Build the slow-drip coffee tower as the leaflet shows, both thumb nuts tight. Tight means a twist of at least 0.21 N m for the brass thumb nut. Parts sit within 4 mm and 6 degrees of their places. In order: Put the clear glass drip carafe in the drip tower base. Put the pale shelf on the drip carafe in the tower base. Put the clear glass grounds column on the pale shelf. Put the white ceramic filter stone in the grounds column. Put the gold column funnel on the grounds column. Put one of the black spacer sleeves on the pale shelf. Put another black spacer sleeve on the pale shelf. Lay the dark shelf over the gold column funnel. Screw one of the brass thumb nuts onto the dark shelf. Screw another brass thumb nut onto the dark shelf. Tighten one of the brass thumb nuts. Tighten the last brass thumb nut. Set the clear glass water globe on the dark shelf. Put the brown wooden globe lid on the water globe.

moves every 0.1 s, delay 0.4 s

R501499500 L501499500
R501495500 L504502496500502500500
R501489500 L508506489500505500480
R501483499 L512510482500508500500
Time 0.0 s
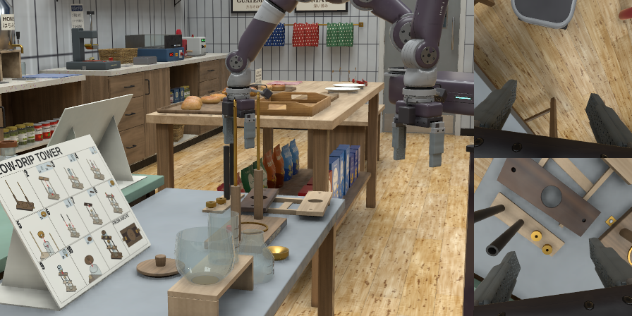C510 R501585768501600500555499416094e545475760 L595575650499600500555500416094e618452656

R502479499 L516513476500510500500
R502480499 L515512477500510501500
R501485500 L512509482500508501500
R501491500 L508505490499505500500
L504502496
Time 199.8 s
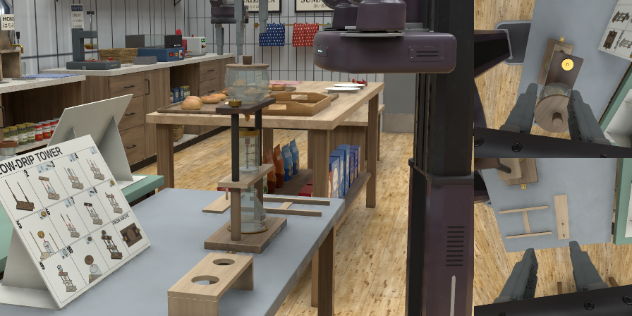C510 R495522765501600499403501523044e534411744 L506504668499600502401499513042e553403640

L505507447498481499500
L505505454498484500500
L504503464498488500500
L503502474498491500500
L502501484498495500500
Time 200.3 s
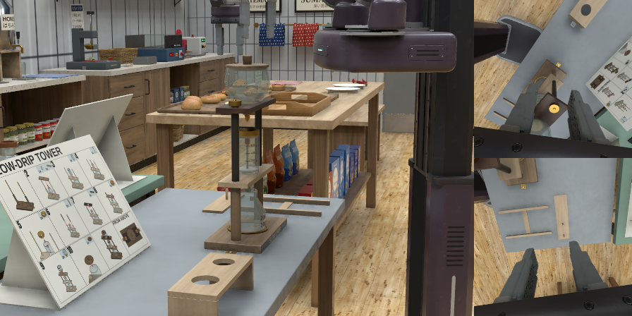C510 R495522765501600499403501523044e534411744 L509507638499600502403500476042e559402633

hold
hold
hold
hold
hold
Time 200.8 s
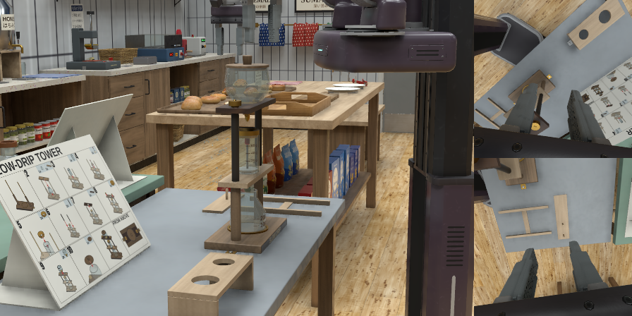C510 R495522765501600499403501523044e534411744 L510508626499600501407499463042e559402632

hold
hold
hold
hold
hold
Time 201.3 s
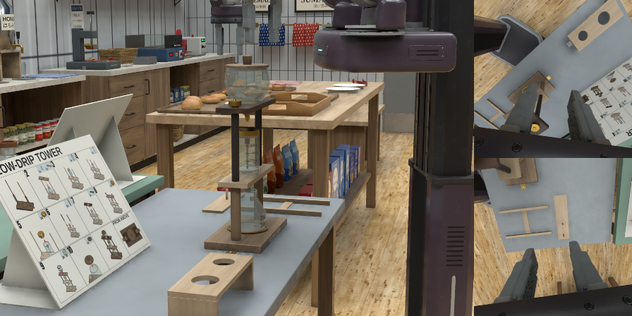C510 R495522765501600500403501523044e534411744 L510508626499600500407499463042e559402632

hold
hold
hold
hold
hold
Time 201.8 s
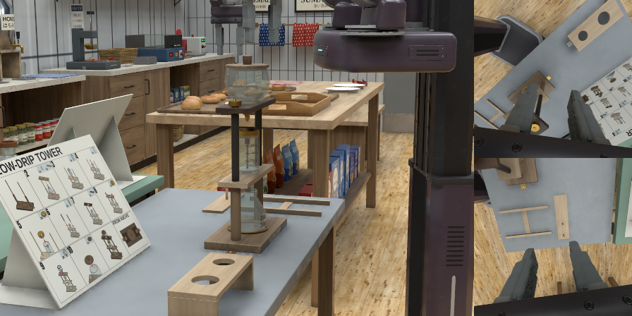C510 R495522765501600499403501523044e534411744 L510508626499600500407499463042e559402632

done
